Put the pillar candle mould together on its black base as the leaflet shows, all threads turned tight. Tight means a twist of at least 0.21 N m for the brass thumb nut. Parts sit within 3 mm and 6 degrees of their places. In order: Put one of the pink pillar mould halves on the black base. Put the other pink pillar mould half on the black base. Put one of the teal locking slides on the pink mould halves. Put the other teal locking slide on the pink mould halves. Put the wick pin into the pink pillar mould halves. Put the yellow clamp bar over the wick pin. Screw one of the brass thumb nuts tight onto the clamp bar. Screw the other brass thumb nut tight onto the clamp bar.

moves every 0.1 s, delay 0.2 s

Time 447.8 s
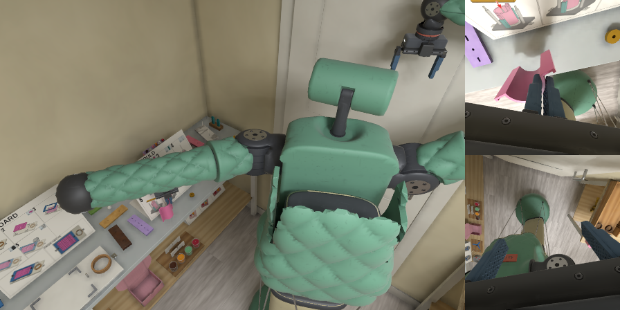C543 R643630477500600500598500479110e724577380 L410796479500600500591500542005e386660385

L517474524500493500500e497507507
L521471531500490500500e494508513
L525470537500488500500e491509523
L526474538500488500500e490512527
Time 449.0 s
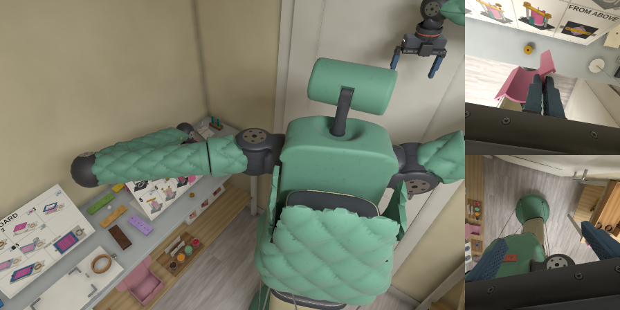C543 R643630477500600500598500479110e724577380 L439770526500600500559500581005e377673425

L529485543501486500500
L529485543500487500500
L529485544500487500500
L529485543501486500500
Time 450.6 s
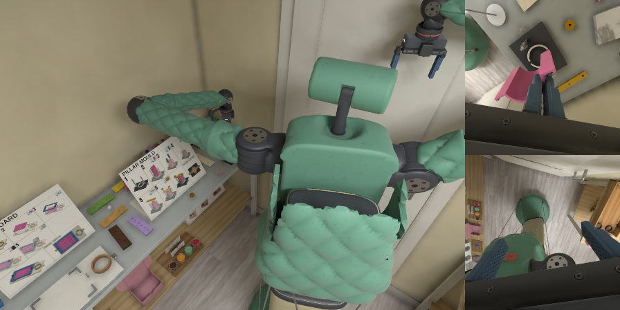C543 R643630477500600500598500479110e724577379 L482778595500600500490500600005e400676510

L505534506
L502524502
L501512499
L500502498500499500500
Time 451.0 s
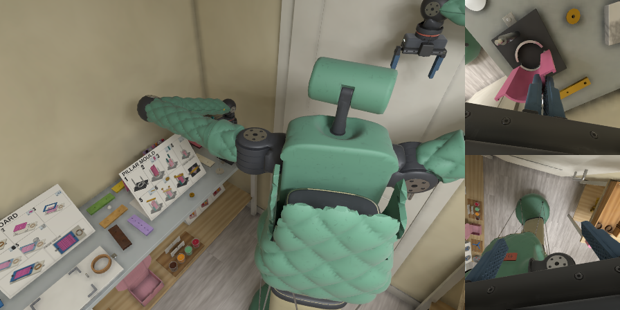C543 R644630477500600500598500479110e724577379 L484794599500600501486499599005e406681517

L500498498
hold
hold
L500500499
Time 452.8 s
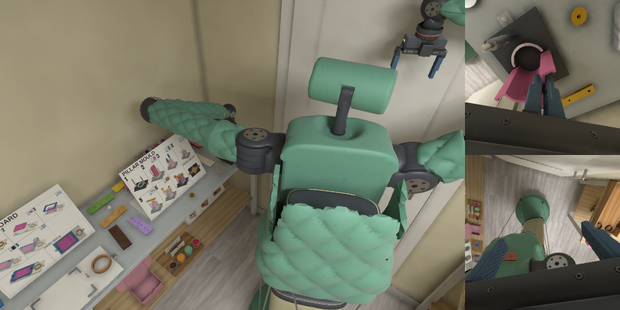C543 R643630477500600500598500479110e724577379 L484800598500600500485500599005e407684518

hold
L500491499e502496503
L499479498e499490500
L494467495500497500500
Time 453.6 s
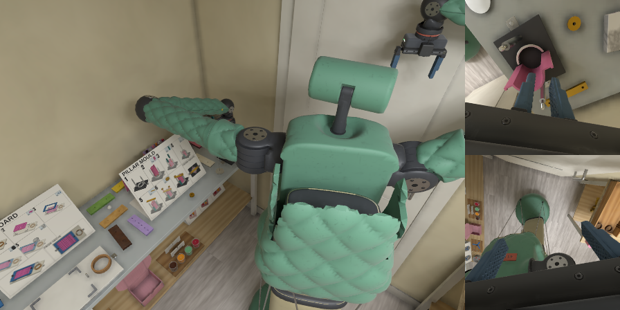C543 R644630477500600500598500479110e724577379 L479786596500600501479500598022e399678508

L458467479500486500500
L459468479500486500500
L460469479499486500500
L459468479499486501500
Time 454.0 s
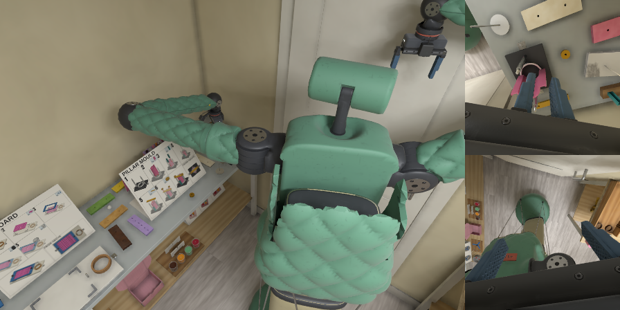C543 R643630477500600500598500479110e725577379 L460771586500600501457499590022e389674489

L460467478500486501500
L459469478500486500500
L457471478500485500500
L456474477500485500500
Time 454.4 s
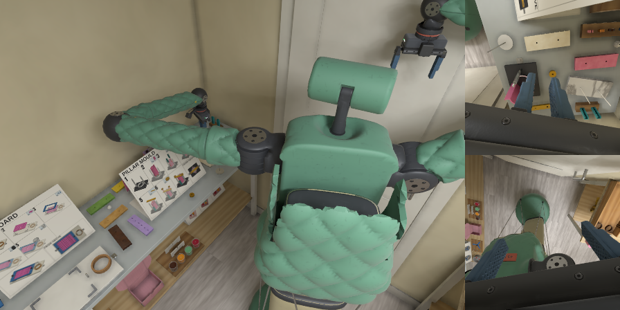C543 R644630477500600500598500479110e725577379 L441757577500600501439499579022e382673469

L455478476499485500500e493504460
L454484476499484500500e494507461
L452489476500483501500
L451492475500483501500
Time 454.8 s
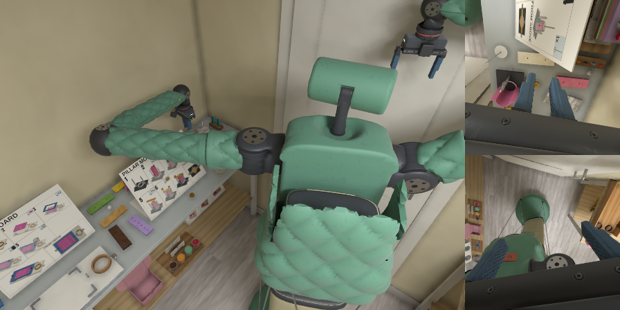C543 R643630477500600500598500479110e725578379 L424749569500600501424500566022e378674450

L451495474500483500500
L450498474500483500500e499504466
L451500474500484500500e500505469
L451503474500484501503e501505474
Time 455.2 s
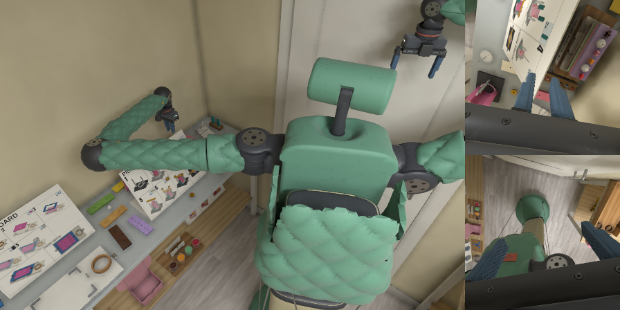C543 R643630477500600500598500479110e725577379 L403747558500600501410500544022e377675433

L453509475500484501500
L456517477500484500506
L457526478500485500500
L462533481500487500505e501504491
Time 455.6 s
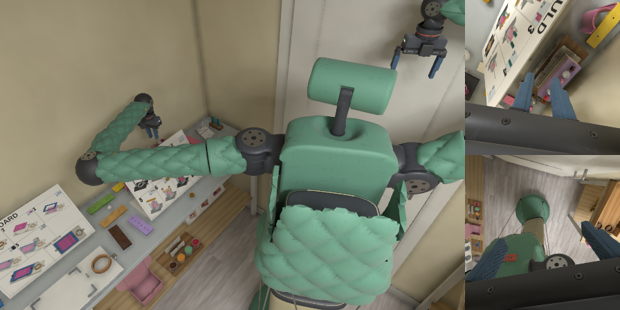C543 R643630477500600500598500479110e725577380 L382750548500600500402500522028e377676422

L467539483500489501500e500503498
Re498497503 L471542485500490501505e500502502
L472544484500491501500e500503504
L474542486501491500505e500503506
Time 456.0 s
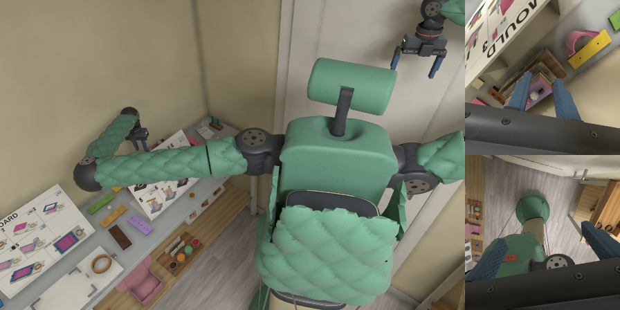C543 R643631477500600500598500479110e725578380 L366766540500600500400500503038e378677419

L475543485500491500500e499503511
L478536487500492500500e499501512
L483527489500494501500e499503510
L489515494501496501500e500502505
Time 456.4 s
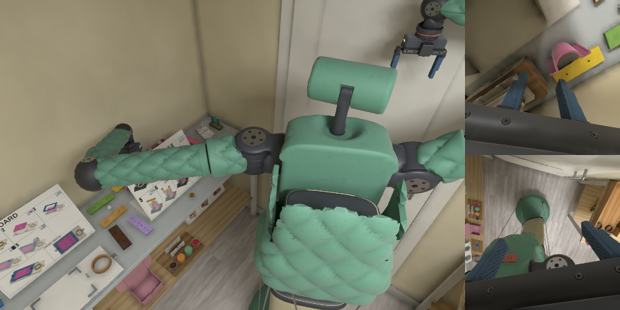C543 R643631477500600500598500479110e725578380 L354785534500600500401500489043e378678422

L496505497
L500498498500500500503
hold
hold
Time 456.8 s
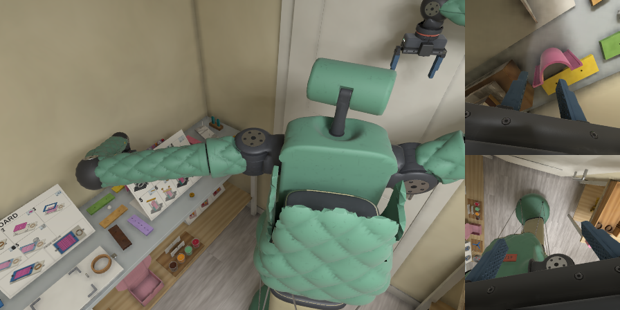C543 R643630477500600500598500479110e725578380 L350792532500600500401500485043e377679423

hold
hold
hold
L501498499
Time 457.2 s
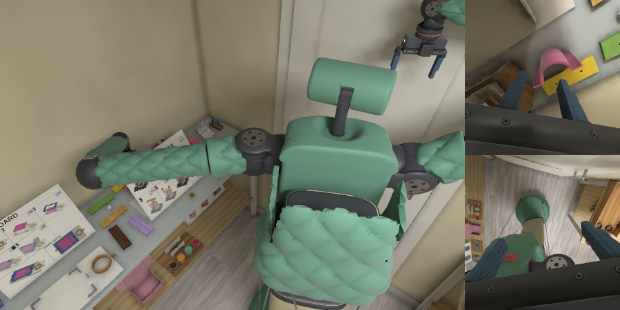C543 R643630477500600500598500479110e725578380 L350792532500600500401500485046e378679423

L502497499
hold
hold
hold
L501507500501500500489
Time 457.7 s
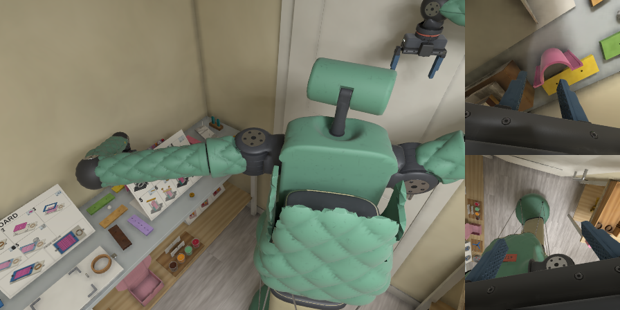C543 R643630477500600500598500479110e725578380 L350791532500600500401500485046e377679423

L501515501501499500483
L500518501
L500517500500499501497
L501515499e500502512
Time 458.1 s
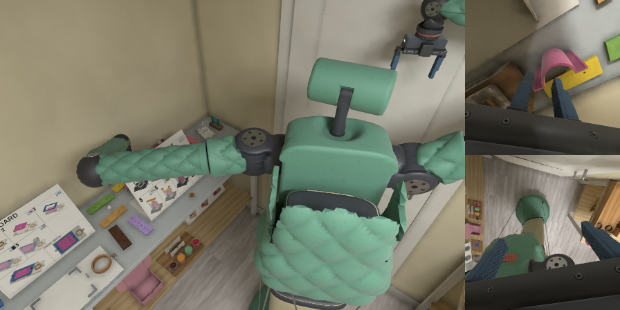C543 R643630477500600500598500479110e725577380 L350797533500600500401500484029e377679427

L501512499500500500500e500505510
L501506498e500503507
Le500499504
hold
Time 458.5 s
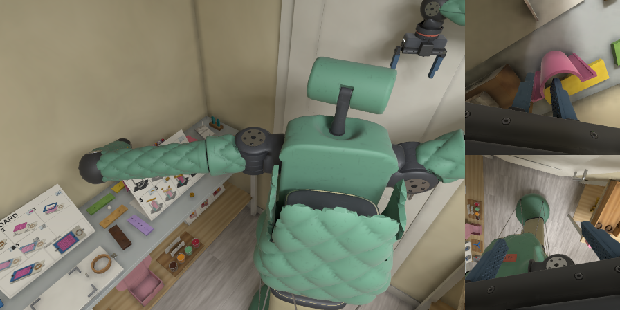C543 R643631477500600500598500479110e725578380 L350803533500600500401500483026e377680430

L501498499500500500474
hold
hold
hold
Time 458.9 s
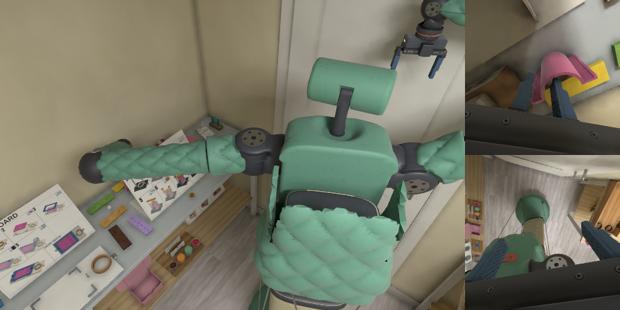C543 R643630477500600500598500479110e725578380 L351803533500600500401500483012e377679430

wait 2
L500497499
L500490499
L501483499
L501480498
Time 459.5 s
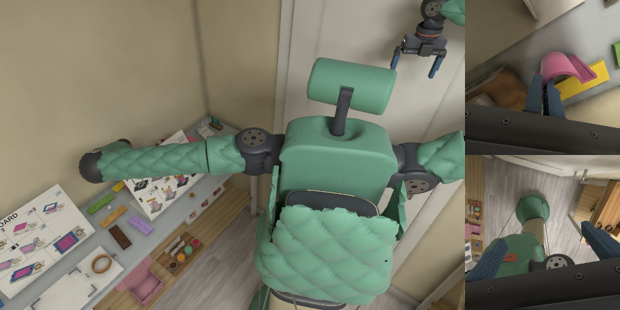C543 R643630477500600500598500479110e725578380 L350803533500600500401500483005e377679429

L501482498
L501488499e500503499
hold
hold
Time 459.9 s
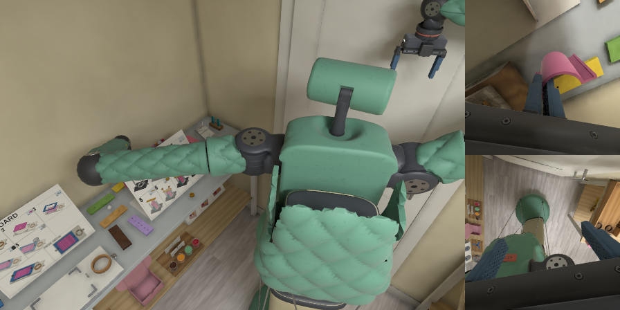C543 R643630477500600500598500479110e725578380 L350796533500600500401500483005e377679426

hold
L505487500500502500500
L510473501500503500500
L514461502500504500500e501497486
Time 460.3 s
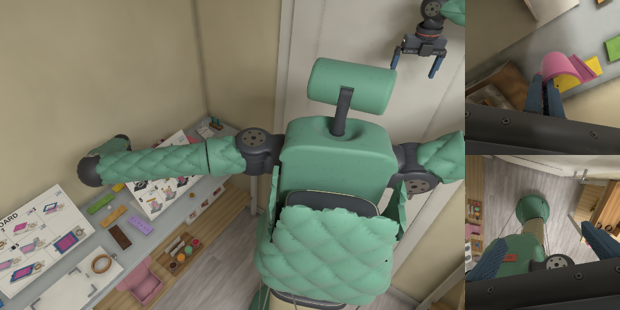C543 R643630477500600500598500479110e725577380 L350795533500600500401500484005e377679425

L517452504500505500500e501500487
L518448505500506500500e501499489
L519447506500506500500e501497491
L519448506500505500500e501497493
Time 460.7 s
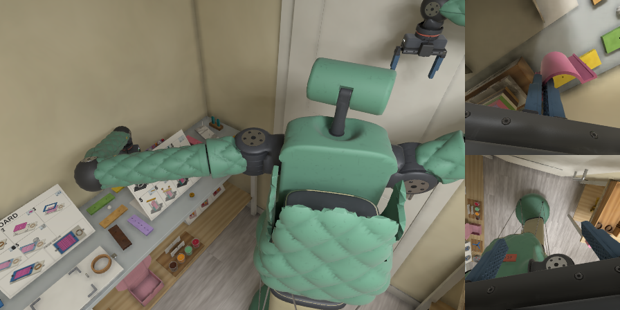C543 R644630477500600500598500479110e725578380 L356778535500600500400500490005e378678418

Re496497503 L518449506500505500500e500497496
L518447506500506500500e500497497
L519447505499506500500e500500499
L521447506499507499500e499496505
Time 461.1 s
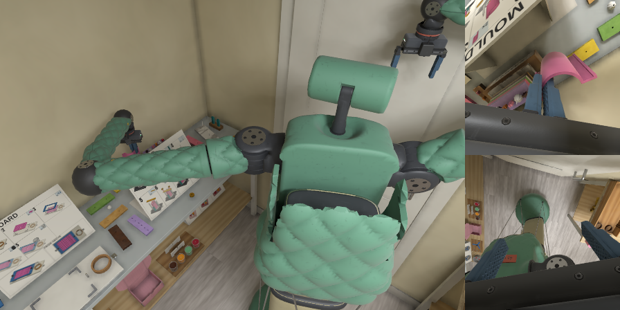C543 R643631477500600500598500479110e725577380 L365754538499600501400499500005e378677414

L525450507500508499500e499497506
L532457510500510500500e499500510
Re497495503 L539464513500512500500e498498517
L545477516499514500500e497495521
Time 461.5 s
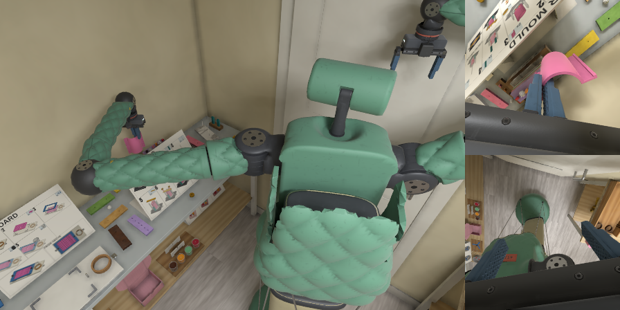C543 R643630477500600500598500479110e725576380 L374735541500600501400500510005e378676416

L549487517499516500500e497500524
Re497495502 L552491518500517500500e498497527
L553498517500517500500e499499530
L552499517500517499500
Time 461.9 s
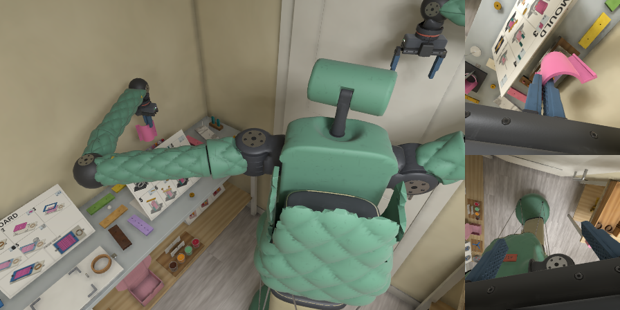C543 R643631477500600500598500479110e725578380 L393727549499600500405499532005e377675425

L552501516500517499500
L552500517500517500500
L553501518500517500500
L551505517500516500500e503499539
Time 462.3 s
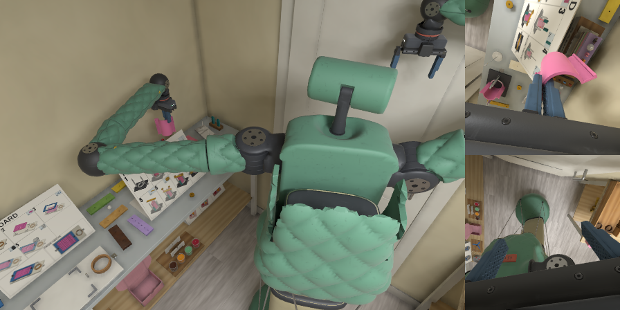C543 R643630477500600500598500479110e725577380 L415727557500600500416500555005e377673439

L550509517501516500500
L548515516500516499500
L548521515500515499500
L545527514500514500500
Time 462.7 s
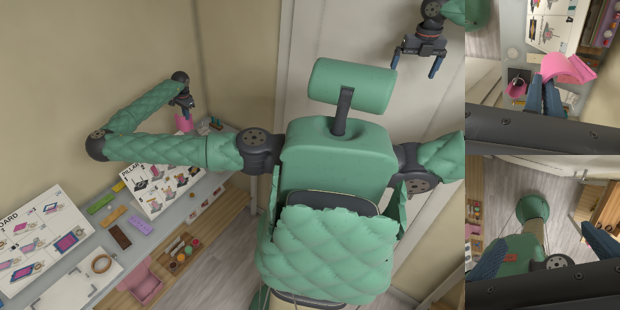C543 R644630477500600500598500479110e725577379 L437731565499600500432499573005e379672456

L542530514501514500500
L541532514501513500500
L539532513500512500500
L539533513500513500500
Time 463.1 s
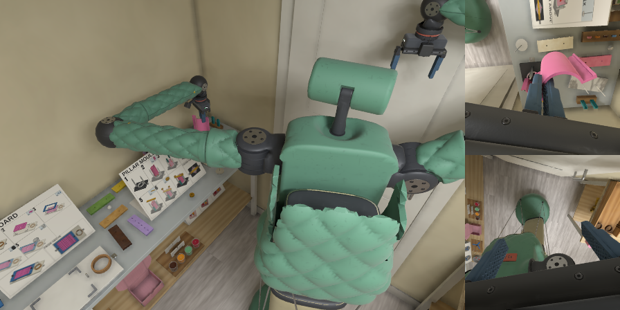C543 R643630477500600500598500479110e725577379 L458745573499600500451500587005e383672473

Re498496504 L540534513500513500500e518503545
L539533512501513500500
L539533513501513500500
L533536510500511500500
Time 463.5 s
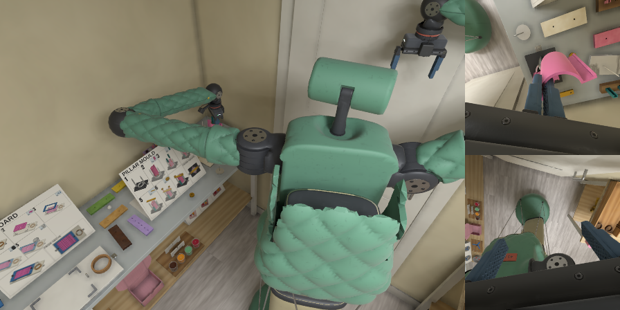C543 R643630477500600500598500479110e724577379 L472759579499600499467500594005e390674491

L526536507500508500500
L517536504501505499500
L508535501e512508518
L502534499501501500500e510509514
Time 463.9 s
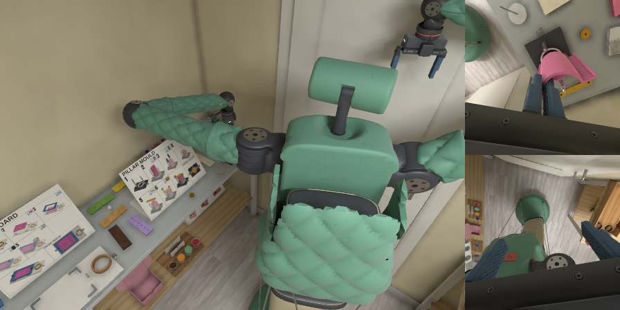C543 R644630477500600500598500479110e724577379 L485775583499600499481500598005e397679504

L500532499e510512513
L500529498500500500500e509510512
L501522500
L501511500
